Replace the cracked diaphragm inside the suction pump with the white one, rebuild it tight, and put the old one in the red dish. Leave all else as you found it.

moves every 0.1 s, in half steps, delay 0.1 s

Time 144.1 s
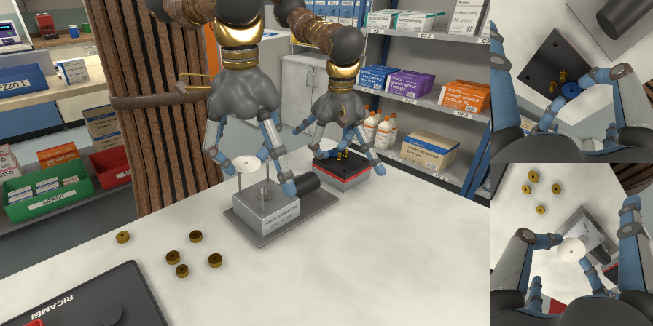C532 R499574374500600500581500559053t500463678i622500675m500536678r379500675e448507465 L555604426500600500419500442041t500530663i644500659m500469663r355500659e535523528

R534500534e511490512
R520498522
R508498512
hold
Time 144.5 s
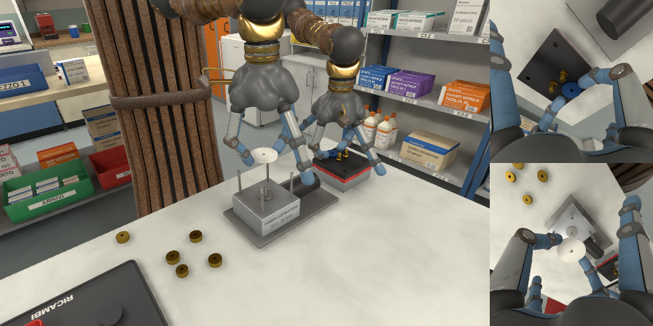C532 R506575380500600500581500559053t500463678i622500675m500536678r379500675e450505468 L555605426500600500419500442041t500530663i644500659m500469663r355500659e535523528

R497498503
hold
R497500503
R499510501
R499522501
R497540500
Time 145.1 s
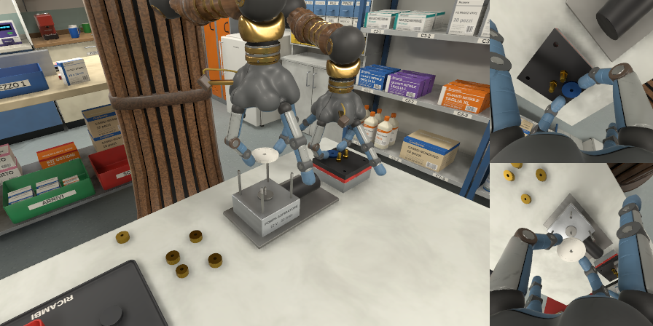C532 R506576381500600500581500559053t500463678i622500675m500536678r379500675e449506468 L555605427500600500419500442041t500530663i644500659m500469663r355500659e535523528

R499554501
R496558501e493506487
R496554501
R499542501
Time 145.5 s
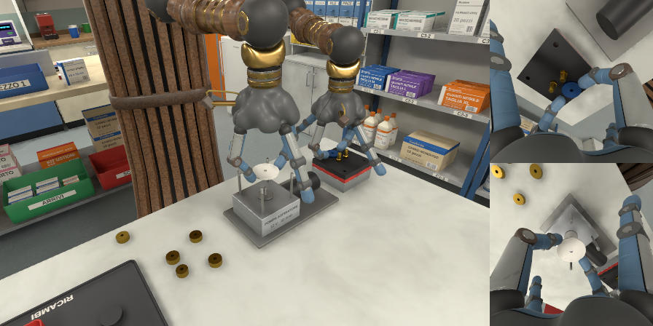C532 R506587380500600500581500559053t500463678i622500675m500536678r379500675e448507466 L555605426500600500419500442041t500530663i644500659m500469663r355500659e535523528

R499526501
R497510503
R497502503
hold
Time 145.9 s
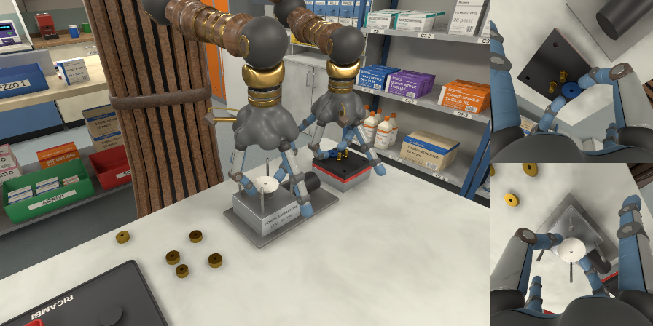C532 R506593380500600500581500559053t500463678i622500675m500536678r379500675e446509465 L555605426500600500419500442041t500530663i644500659m500469663r355500659e535523528

hold
R497502500 L499500501
R497506500
R497512500 L497500500
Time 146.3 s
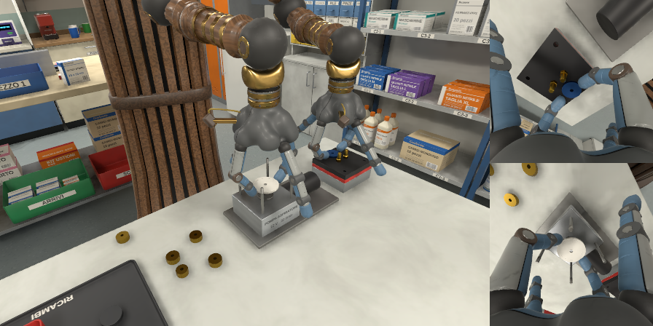C532 R506594380500600500581500559053t500463678i622500675m500536678r379500675e446509465 L555605427500600500419500442041t500530663i644500659m500469663r355500659e535523528

R497518503
R497518503
R497514503
R499506501
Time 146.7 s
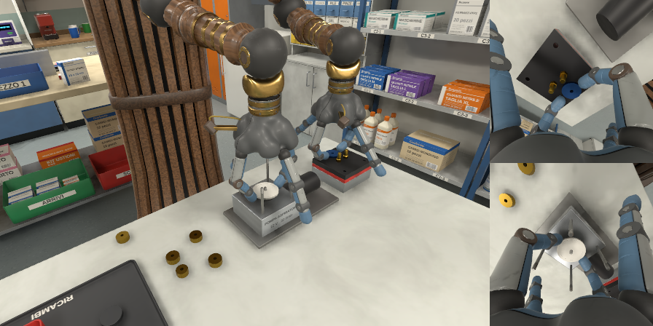C532 R506598380500600500581500559053t500463678i622500675m500536678r379500675e445510463 L555605426500600500419500442041t500530663i644500659m500469663r355500659e535523528

R499502501
hold
hold
Rt500507497i506500497m500490496 Lt500497500i502500498m500503500
Rt500502499i502500499m500497499 Lt500492500m500508500
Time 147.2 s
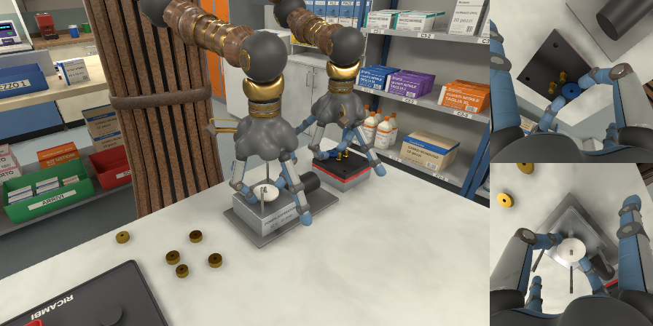C532 R506599380500600500581500559053t500463678i622500675m500536678r379500675e445510463 L555605426500600500419500442041t500530663i644500659m500470663r355500659e535523528

Rt500499500i499500500m500501500 Lt500499500m500501500
Rt500499500m500501500 Lt500497499i501500499m500504498r501500500
R497496503t500499500i498500501m500501500 Lt500498498i498500502m500505497r503500503
R497486503t500499500 L497496503t500496498i496500503m500506497r505500504
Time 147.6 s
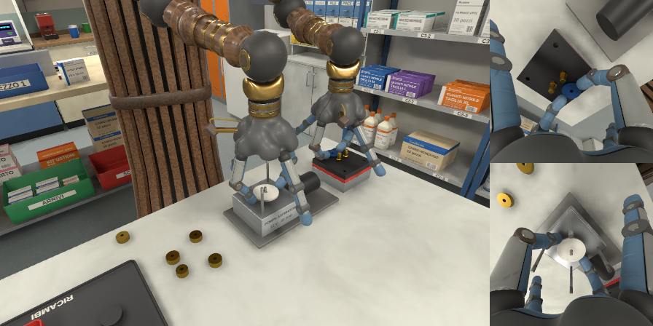C532 R506599380500600500581500559056t500462678i622500675m500538678r379500675e445510463 L555605426500600500419500442032t500526662i643500661m500474662r358500661e535523528

R496470501t500499500i506500497m500501500r494500497 L497492503i496500503m500504498r504500503
R497442500e515484511 L499488501i497500503m500505498r504500503
R499418501i511500493m500502500r489500493e522478515 L499482501t500496498i498500501m500506497r507500505
R499408501t500499500i514500490r487500491e523478514 L497476503i498500501r508500506
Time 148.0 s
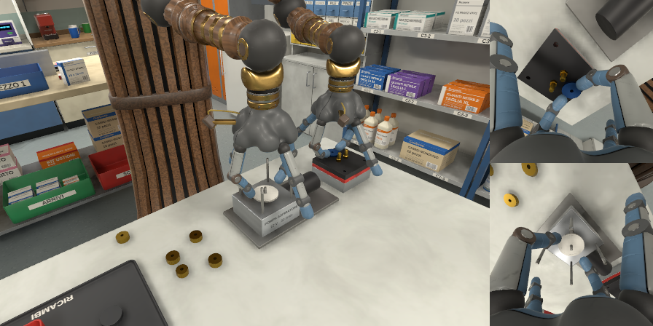C532 R506592380500600500581500559058t500461678i626500673m500538678r374500673e446509465 L555604426500600500419500442031t500525662i635500667m500474662r362500665e535523528

R496412498i512500491r490500492e521480508 L496468501t500495497i495500504m500508496r508500505
R479440486i510500492m500501501r491500493e512486495 L493458495i492500505r507500504
R462474470r491500492e501498483 L482452487
R444494454i505500496e496506472 L462452467i495500503m500508495r507500504
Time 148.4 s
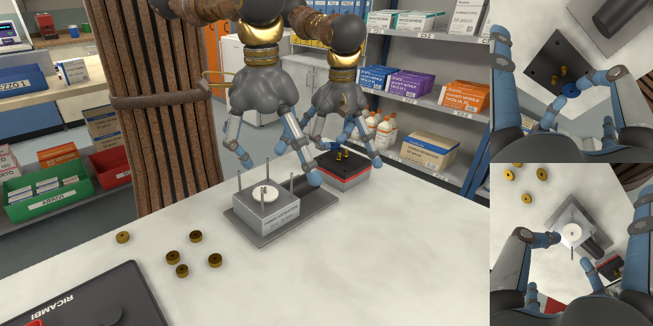C532 R504575378500600500581500559061t500460678i640500663m500540679r361500663e449506467 L554596426500600500419500441031t500525663i629500671m500475663r373500672e536522528

R432500443i504500496r495500496e491510467 L443456449i494500503r507500504
R426508440i503500497e487512463 L432460438e490524439
R427518442r499500499e483512461 L425464433e485526430
R434532446e483514461 L424466432i495500502r503500501e476528424
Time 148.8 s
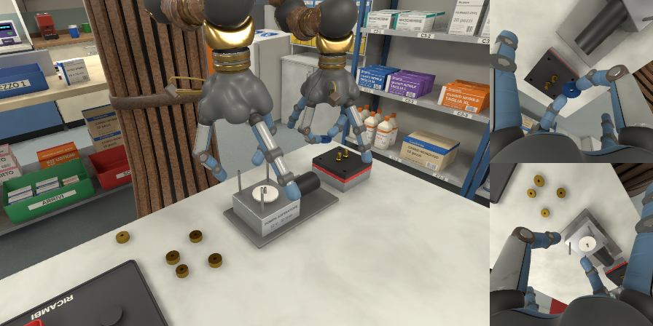C532 R492575367500600500581500559061t500460678i644500659m500541679r354500657e447508462 L544588416500600500419500442031t500525663i623500674m500475663r379500675e535526519

R440548452i501500499e480516461 L423468435e469530422
R442560455e478518461 L423474435i495500502r502500501e464528419
R444562457e478516461 L424484432r503500501e458526419
R446560460 L424492432499500499500e454522423
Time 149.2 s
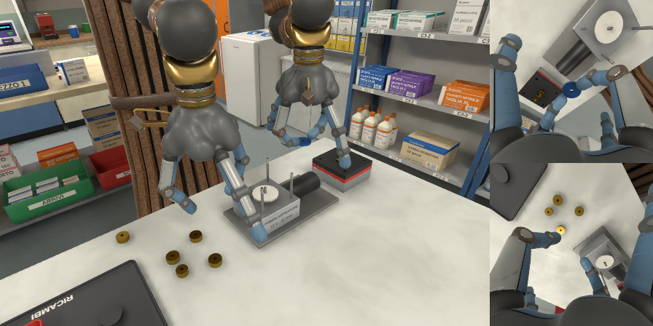C532 R477587355500600501581500559061t500460678i646500658m500541679r354500657e441512452 L526581399500600500419500441031t500525663i617500676m500475663r382500676e526534498

R451556461 L428496436e442522428
R458548466 L436498445e442518440
R463540472 L444500454e458510449
R471530480 L458500466e480502461
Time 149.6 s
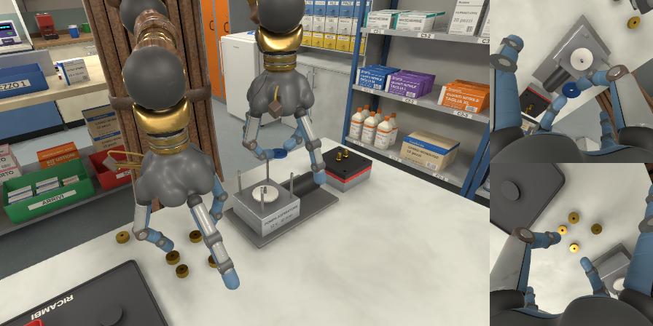C532 R467599346500600501581500559061t500460678i646500657m500541679r354500657e437514444 L511580385500600501419500441031t500525663i616500677m500475663r385500677e515537484

R479520486 L471498478
R489510494 L484498488
hold
hold
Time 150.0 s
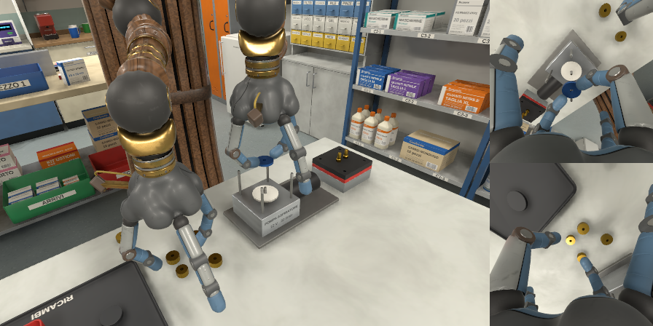C532 R464603343500600500581500559061t500460678i646500657m500540679r354500657e435515442 L506581381500600500419500441031t500525663i616500677m500475663r385500677e514537481

R497498503
hold
hold
Rt500502501m500496500 L499506501
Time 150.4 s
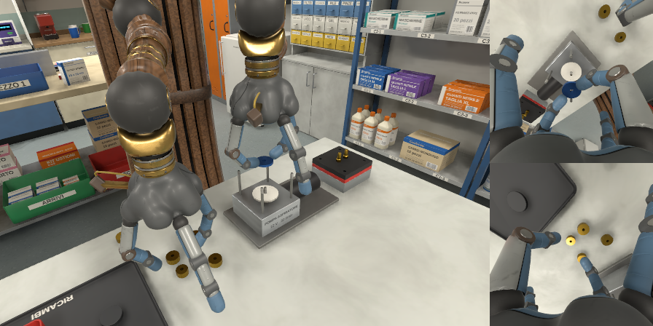C532 R464604343500600500581500559061t500460678i646500657m500540679r354500657e435515443 L506581380500600500419500441031t500525663i616500677m500475663r385500677e514537481

Rt500508501m500490500 L499516501
Rt500512500m500487500 L499530501
Rm500492500 L499542501
Rt500505498i498500502m500494497r502500502 L499544501
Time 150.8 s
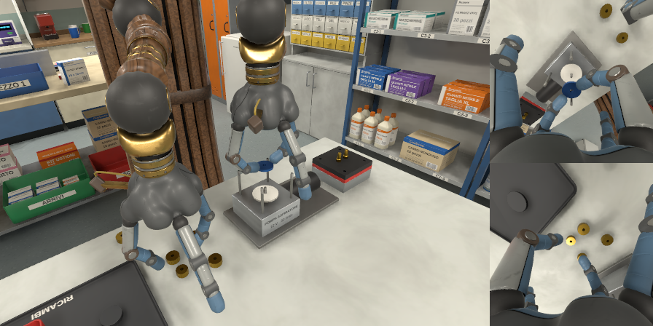C532 R464604343500600500581500559046t500467679i646500657m500533679r354500657e435515443 L506584380500600500419500441031t500525663i616500677m500475663r385500677e513538482

Rt500502500i501500500m500497499r500501500 L499540501
Rt500501500i500500501m500497499r500501500 L499530501
Rt500503499i497500502m500494499r502500502 L498520504
Rt500501500i499500500m500500501r499499499
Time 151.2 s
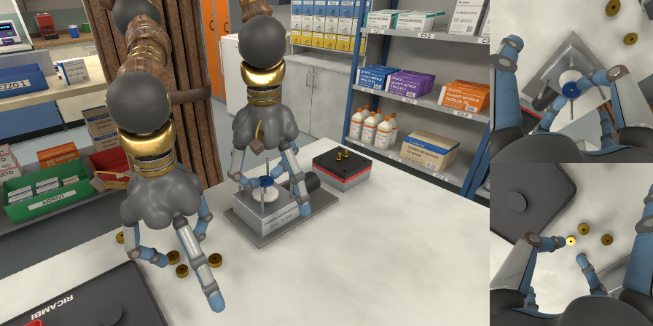C532 R464604343500600500581500559035t500472679i646500657m500527678r355501658e435515443 L506593380500600500419500441031t500525663i616500677m500475663r385500677e511538483

Rt500501500i501500499m499500500r500499500
Rt500504499i498500502m500496498r503500503 L497498503
Rt500499500i502500499m500500501r499500499
R499500501t500501499i499500501m500496499r501500501
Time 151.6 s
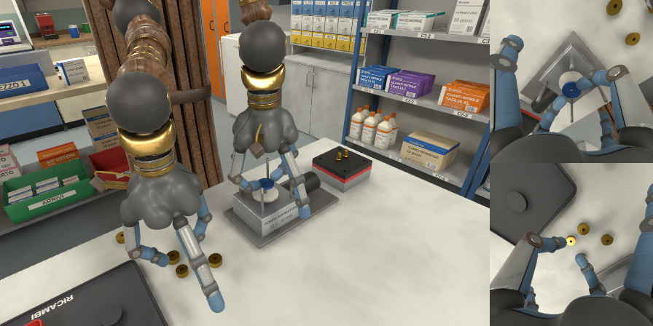C532 R464604343500600500581500559030t500475678i645500658m500524677r355500658e435515443 L506595380500600500419500441031t500525663i616500677m500475663r385500677e510538484

R499510501t500498501i502500498m500503501r499500499 L499502501
R500524500t500500501m500502501r496500497 L499506501e507498496
R499540501 L497514503e506500497
R497546500r498500498 L497518503e501500499
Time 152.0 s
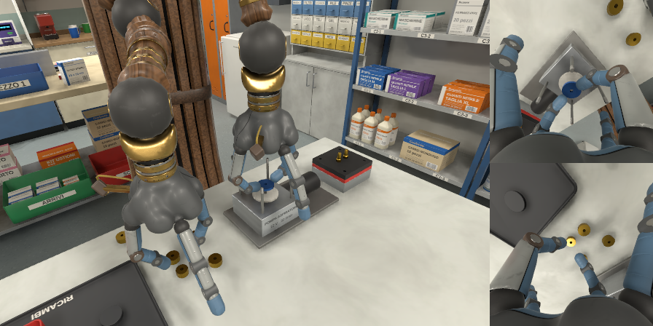C532 R464607343500600500581500559031t500474678i645500658m500525678r355500659e434515441 L506596380500600500419500441031t500525663i616500677m500475663r385500677e511538484

R496536501 L497518503
R499520501 L498514504
R499508501 L498508504
hold
